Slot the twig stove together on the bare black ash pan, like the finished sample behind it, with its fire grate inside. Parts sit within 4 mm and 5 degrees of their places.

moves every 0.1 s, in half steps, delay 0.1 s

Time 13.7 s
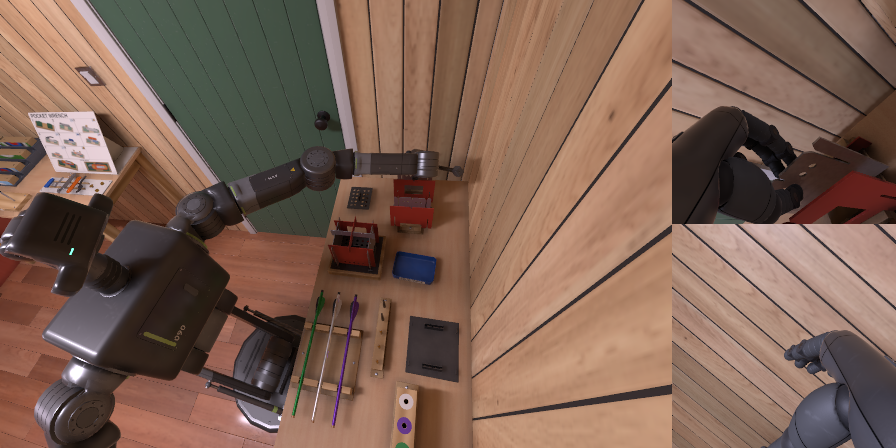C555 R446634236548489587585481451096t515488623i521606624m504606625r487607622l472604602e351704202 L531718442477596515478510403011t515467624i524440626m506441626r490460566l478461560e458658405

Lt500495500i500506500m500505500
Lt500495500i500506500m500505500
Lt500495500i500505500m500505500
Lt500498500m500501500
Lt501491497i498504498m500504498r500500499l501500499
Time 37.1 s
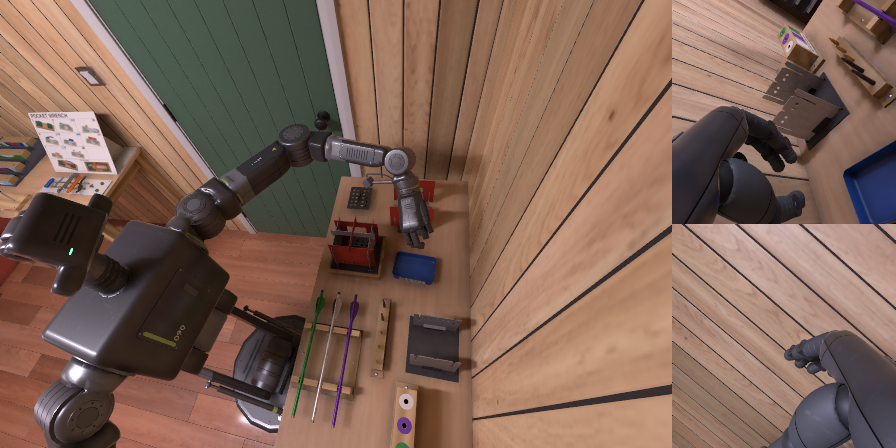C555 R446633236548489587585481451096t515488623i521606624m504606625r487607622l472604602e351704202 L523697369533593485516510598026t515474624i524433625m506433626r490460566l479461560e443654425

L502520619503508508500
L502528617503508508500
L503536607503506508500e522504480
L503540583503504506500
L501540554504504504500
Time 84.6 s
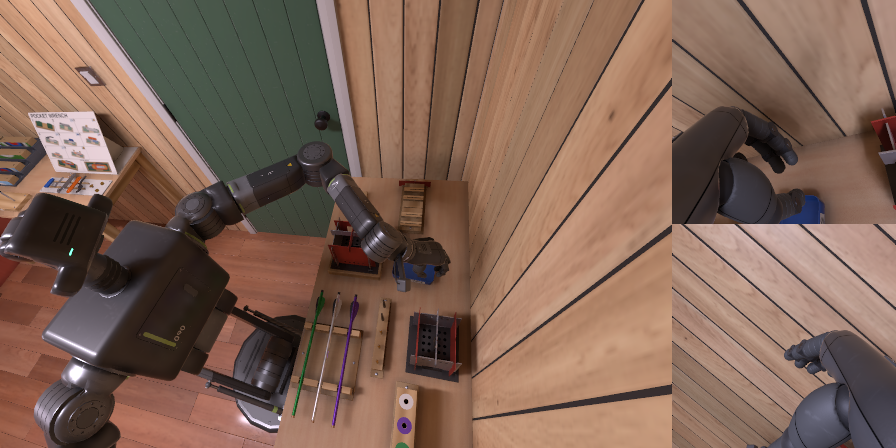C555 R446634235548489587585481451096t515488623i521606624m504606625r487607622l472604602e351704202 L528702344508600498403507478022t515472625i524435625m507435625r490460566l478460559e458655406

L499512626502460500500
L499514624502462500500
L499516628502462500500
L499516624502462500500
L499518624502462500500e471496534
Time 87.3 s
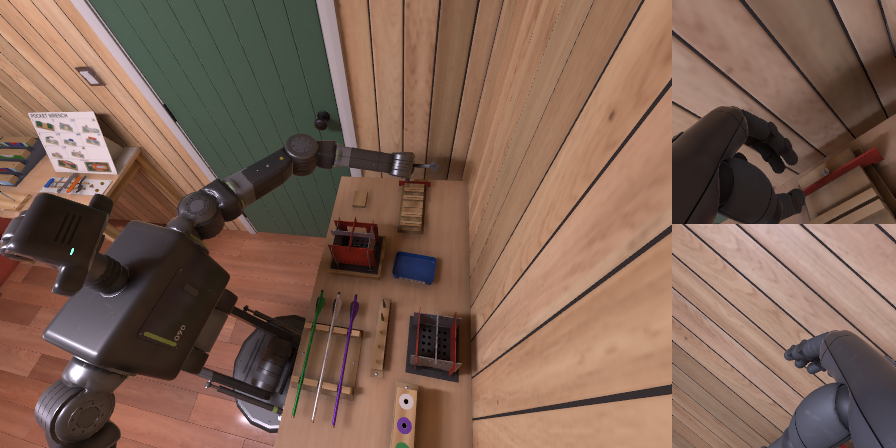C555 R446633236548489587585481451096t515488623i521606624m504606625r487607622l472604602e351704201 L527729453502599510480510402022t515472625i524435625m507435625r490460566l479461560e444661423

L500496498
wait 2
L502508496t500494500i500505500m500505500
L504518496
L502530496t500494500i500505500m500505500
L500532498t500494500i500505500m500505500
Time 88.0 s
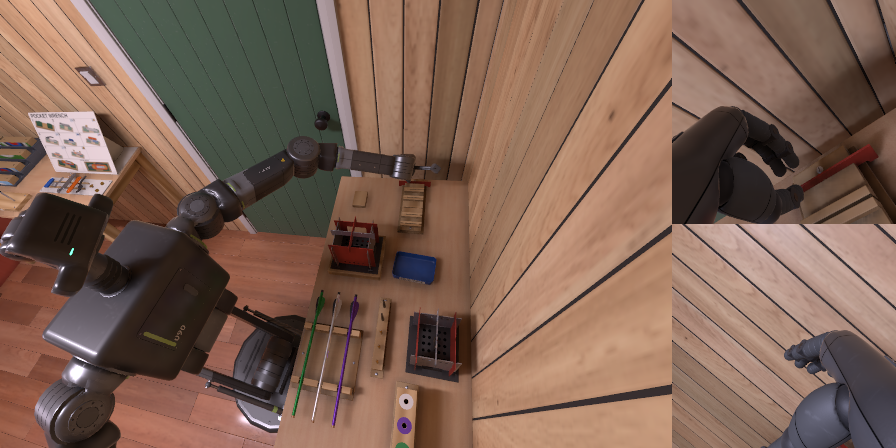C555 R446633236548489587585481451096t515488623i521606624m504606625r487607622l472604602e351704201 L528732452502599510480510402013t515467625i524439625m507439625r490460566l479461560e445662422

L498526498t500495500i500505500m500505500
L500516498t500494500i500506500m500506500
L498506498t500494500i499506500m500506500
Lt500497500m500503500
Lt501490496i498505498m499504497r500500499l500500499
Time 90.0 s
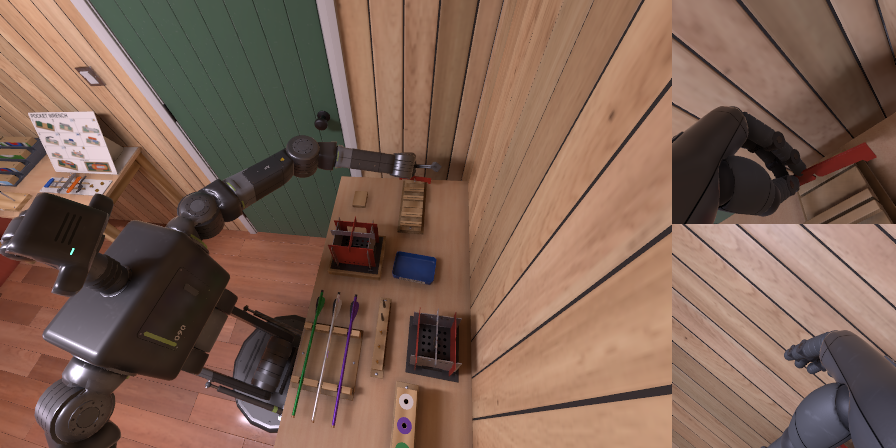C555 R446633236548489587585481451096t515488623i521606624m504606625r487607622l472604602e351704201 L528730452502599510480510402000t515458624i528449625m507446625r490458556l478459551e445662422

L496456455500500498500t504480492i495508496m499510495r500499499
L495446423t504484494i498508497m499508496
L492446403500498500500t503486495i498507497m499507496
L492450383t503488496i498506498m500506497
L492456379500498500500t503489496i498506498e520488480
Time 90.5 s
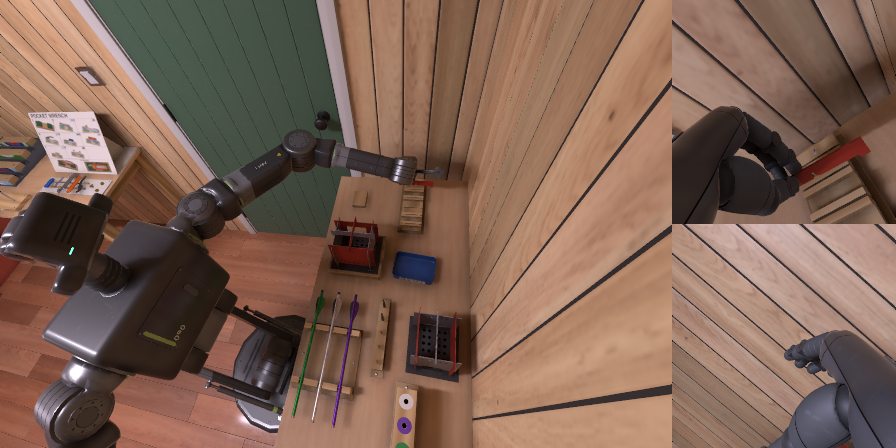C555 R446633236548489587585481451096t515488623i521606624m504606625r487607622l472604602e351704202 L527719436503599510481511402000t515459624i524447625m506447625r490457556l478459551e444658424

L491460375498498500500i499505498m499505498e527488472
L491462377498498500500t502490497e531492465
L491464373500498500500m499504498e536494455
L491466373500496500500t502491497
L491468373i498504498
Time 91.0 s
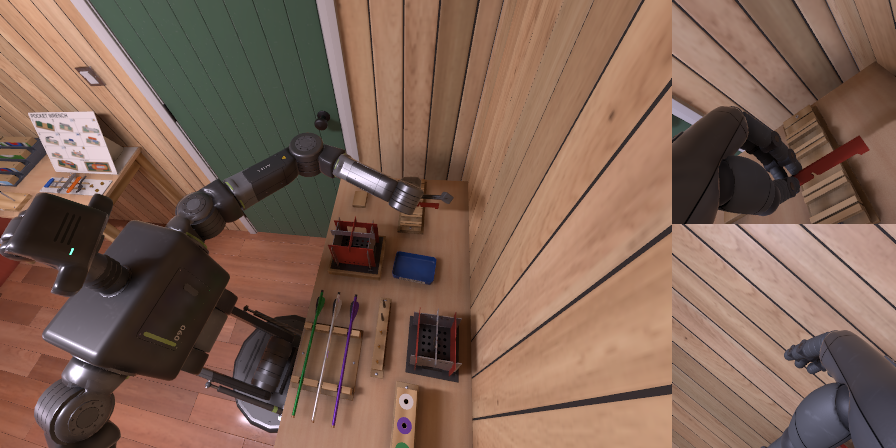C555 R446634236548489587585481451096t515488623i521606624m504606625r487607622l472604602e351704201 L525709404503599510483511402000t515460625i524447625m506447625r490457556l478459551e451655417

L493468375498498500500
L491470373e541494425
L491474375498498500500t502492497e537470423
L489476375e540450409
L491474375500498498500t501492497e532442404
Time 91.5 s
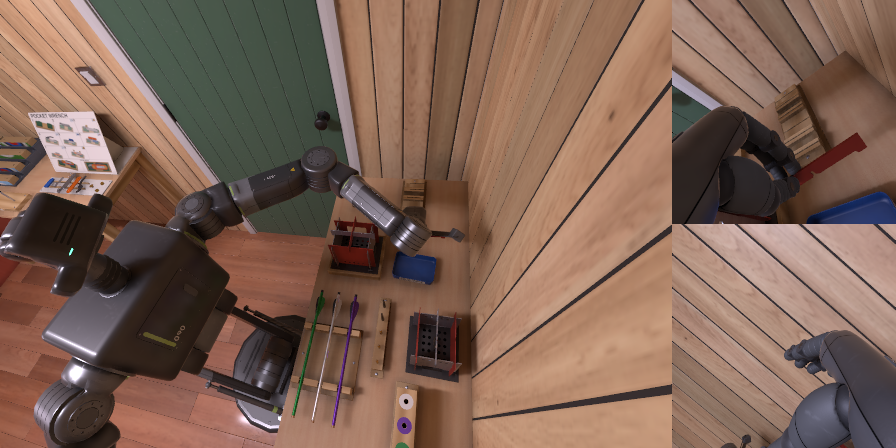C555 R446634236548489587585481451096t515488623i521606624m504606625r487607622l472604602e351704202 L524702371504599509485510402000t515460624i523446625m506447625r490457556l478459551e462653399

L491474373500498498500e527440392
L491476375e516442385
L489480375498498500500e509450378
L490482379498496500500e501474378
L489488375e493502375
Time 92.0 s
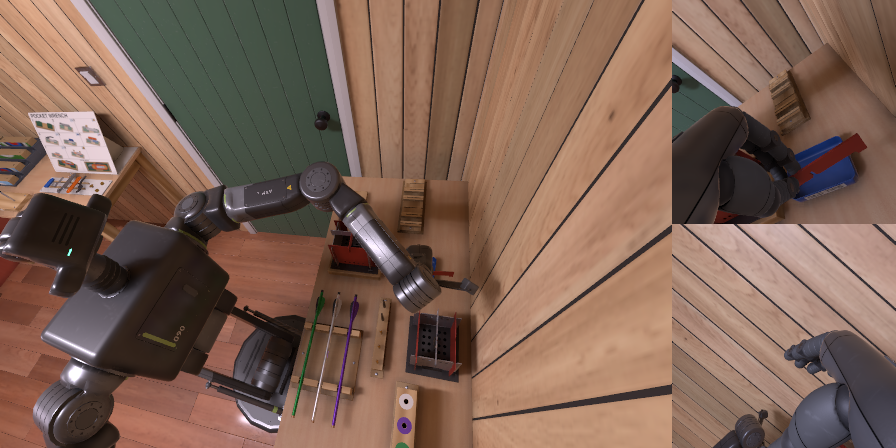C555 R446634235548489587585481451096t515488623i521606624m504606625r487607622l472604602e351704202 L522697338505599510487510401000t514460624i523447625m506447625r490457556l478459551e468638371

L491492377498498498500e485516374
L490500385e475524375
L493506399
L492520427
L496528459
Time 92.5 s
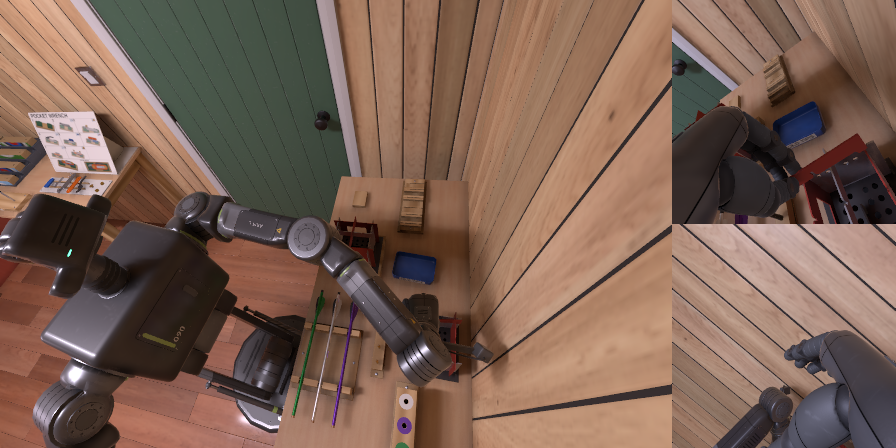C555 R446634235548489587585481451096t515488623i521606624m504606625r487607622l472604602e351704202 L521697307505599509489510401000t514460624i523447625m506447625r490457556l478459551e463642338

L499522488500498498500
hold
L500498504
hold
hold
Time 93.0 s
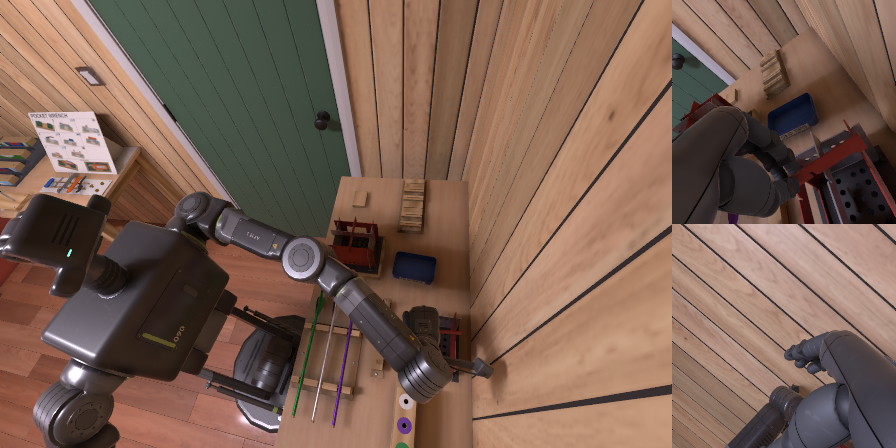C555 R446634235548489587585481451096t515488623i521606624m504606625r487607622l472604602e351704202 L521701304505599510490510401000t514460624i523447625m506447625r490457556l478459551e459647329

hold
hold
L497498506
L499500508
hold
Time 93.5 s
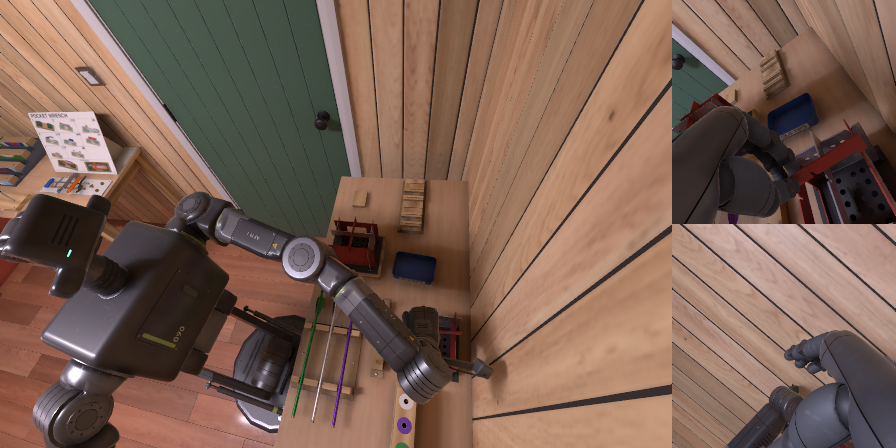C555 R446634235548489587585481451096t515488623i521606624m504606625r487607622l472604602e351704202 L520701304506599510490510401000t514460624i523447625m506447625r490457556l478459551e460647329

hold
Lt500492498i500504499
hold
L498496504498504502500
L502498504498510502500
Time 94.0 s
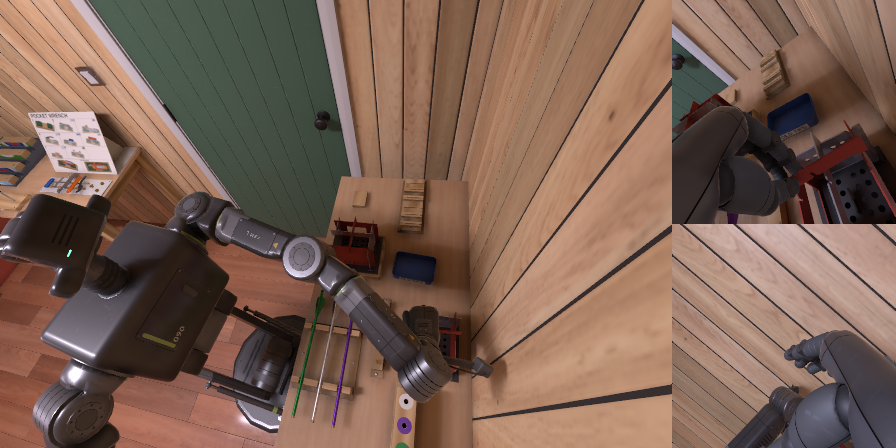C555 R446634235548489587585481451096t515488623i521606624m504606625r487607622l472604602e351704202 L521701304505599510489510401000t514460625i524447625m506447625r490457556l478459551e460647330

L504498504498514502500
L504498502496516504500
L504498502496512504500
L502502504498506502500
L500508504
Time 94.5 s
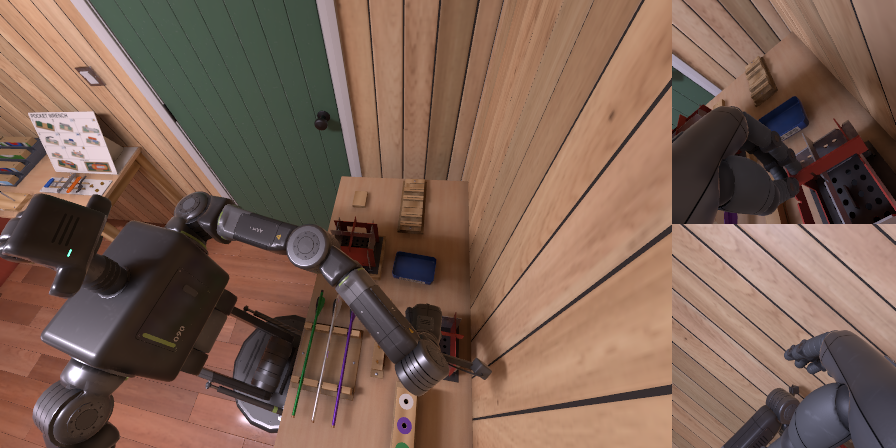C555 R446634235548489587585481451096t515488623i521606624m504606625r487607622l472604602e351704202 L522701304504600506478507403000t514460625i524447625m506447625r490457556l478459551e462645335

L498514502
L498520502
L498524502
L498524504
L498524504
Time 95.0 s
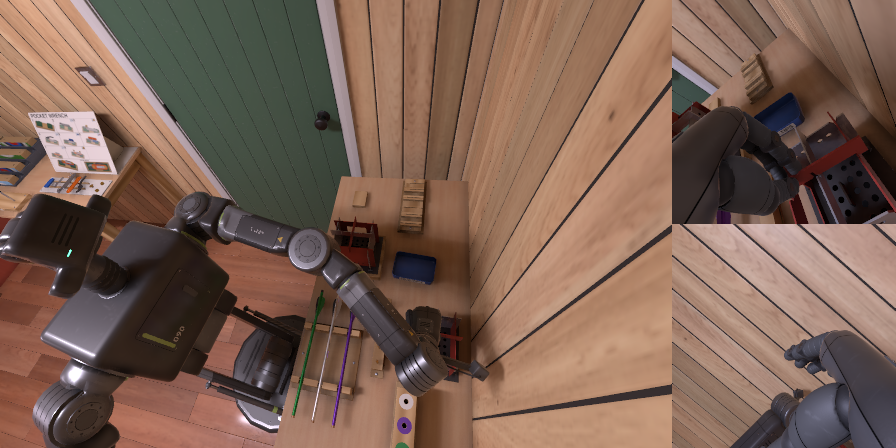C555 R446634235548489587585481451096t515488623i521606624m504606625r487607622l472604602e351704202 L522707304503600507478507403000t514460625i524447625m506447625r490457556l478459551e462648334

L500522504
L498518502
L498512502
hold
hold
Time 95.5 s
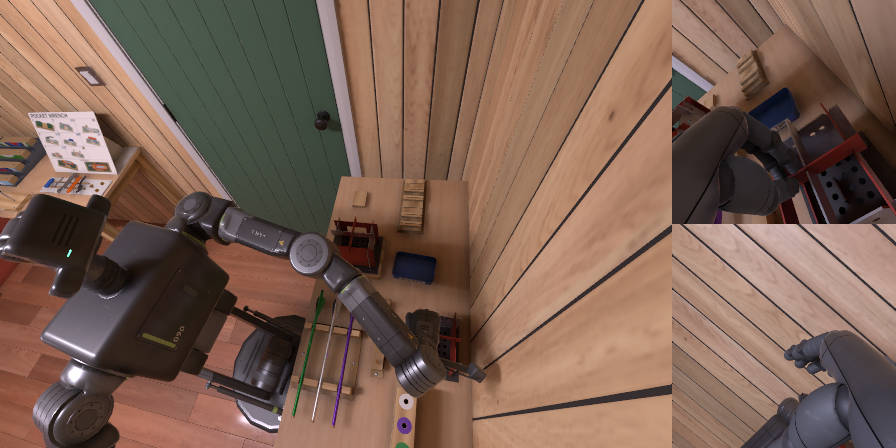C555 R446634235548489587585481451096t515488623i521606624m504606625r487607622l472604602e351704202 L522711304504600507478507403000t514460625i524447625m506447625r490457556l478459551e462651334

hold
Lt501493498m500502499
Lt500497499i500501499m500501499
L498500504t500501500i500499500m500499500
Li500499500m500499500
L498498504t500502500i500498500m500498500
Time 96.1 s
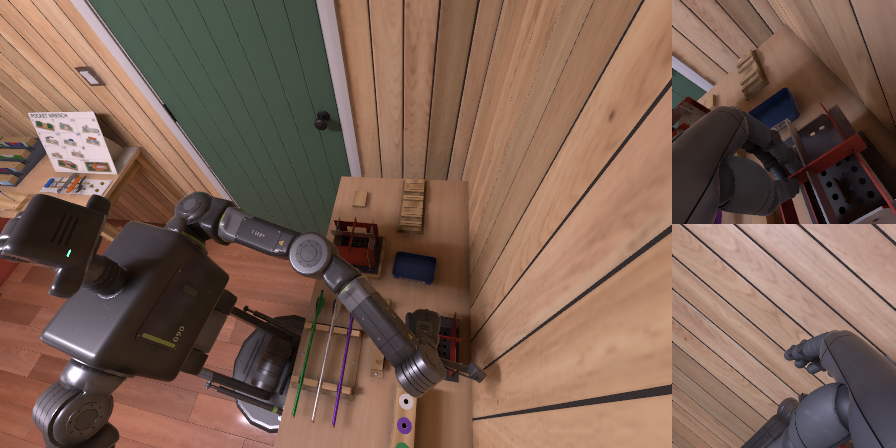C555 R446634235548489587585481451096t515488623i521606624m504606625r487607622l472604602e351704202 L522711304504600507478507403000t514461625i524446625m506446625r490457556l478459551e462651334

L498492502t500502500i500497500m500497500
L498472502t500506500i500495500m500495500r500500501l500500501
L498452502t501510499i500490500m500490500r500500503l500501503
L492444499t501514499i500486500m500486500r500503505l501503504
L482442494t501514500i500486500m500485501r500502506l501502505
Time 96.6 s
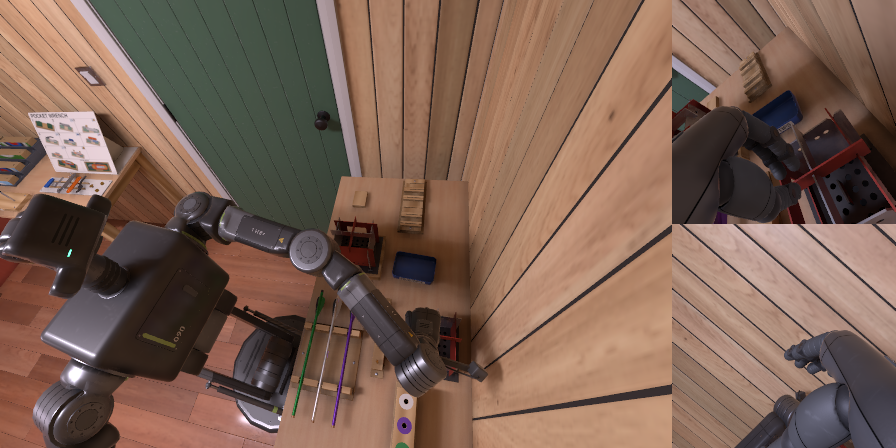C555 R446634235548489587585481451096t515488623i521606624m504606625r487607622l472604602e351704202 L522707304504600507478507403012t514467625i524440625m506440625r490457557l478459552e462648335

L473438490m500491500r500501503l500501503
L469434487m500496500r500500502l500500502
L463442485r500500502l500500502
L457454482e494460501
L442454473r500500502l501500502e486442495
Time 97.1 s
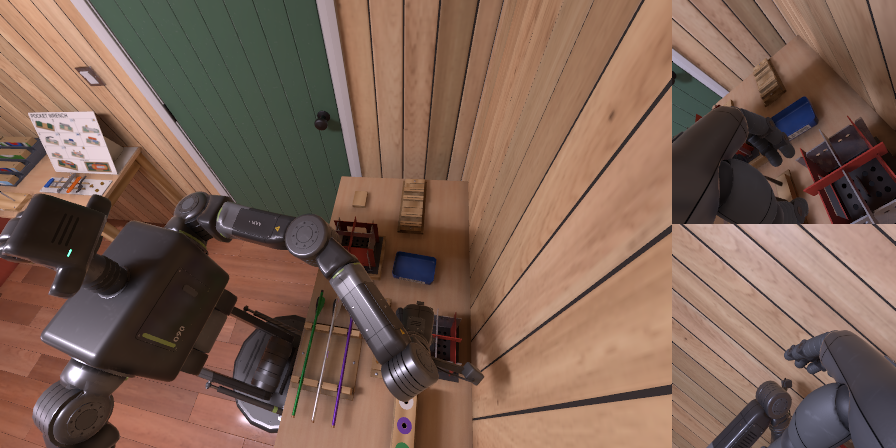C555 R446634235548489587585481451096t515488623i521606624m504606625r487607622l472604602e351704202 L515691301504600506478507403040t515481625i524426625m506426625r490460563l478461557e463640337

L432448470r500500502e481432486
L436450472r500500502l500500501e477436486
L450462480l500500501e481454484
L471478487e487476489
hold
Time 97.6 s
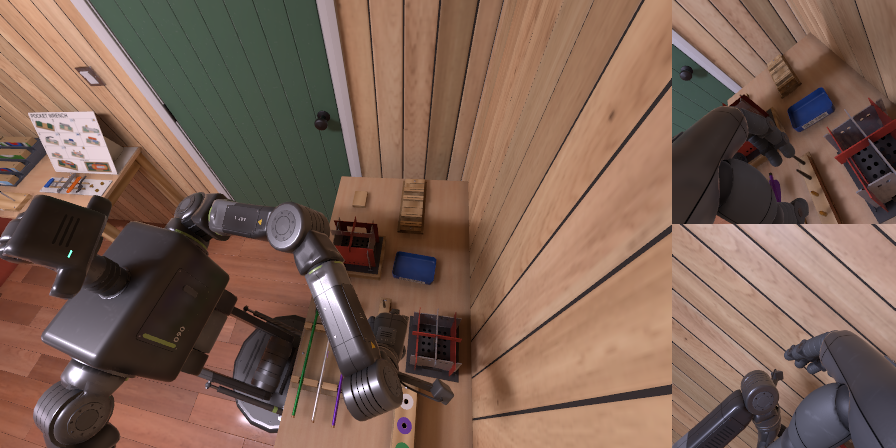C555 R446634235548489587585481451096t515488623i521606624m504606625r487607622l472604602e351704201 L501680293504600507478507403040t515481625i524426625m506426625r490460566l479461559e459625335

hold
L500498504500500500500
hold
hold
hold
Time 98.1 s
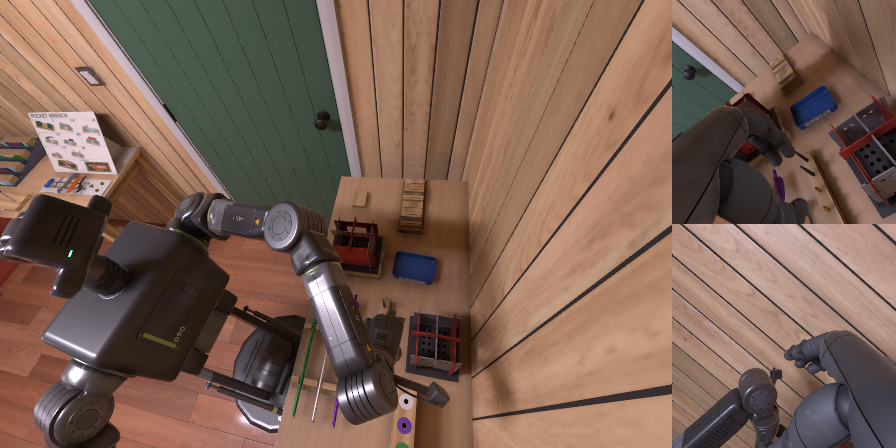C555 R446634235548489587585481451096t515488623i521606624m504606625r487607622l472604602e351704201 L500679293504600507478507403040t515481625i524426625m506426625r490460566l479461560e458624335

hold
hold
hold
hold
hold
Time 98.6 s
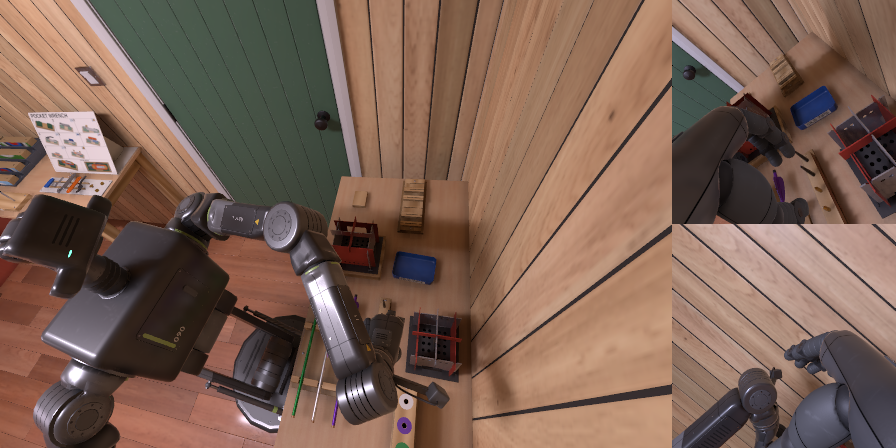C555 R446634235548489587585481451096t515488623i521606624m504606625r487607622l472604602e351704201 L500679293504600507478507403040t515481625i524426625m506426625r490460566l479461560e458624335

hold
hold
hold
hold
hold
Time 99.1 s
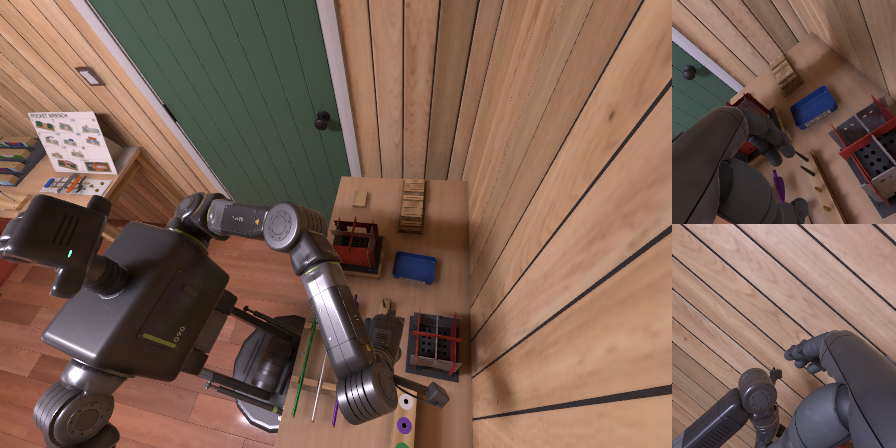C555 R446634235548489587585481451096t515488623i521606624m504606625r487607622l472604602e351704201 L499679293504600507478507403040t515481625i524426625m506426625r490460566l479461560e458624335

done
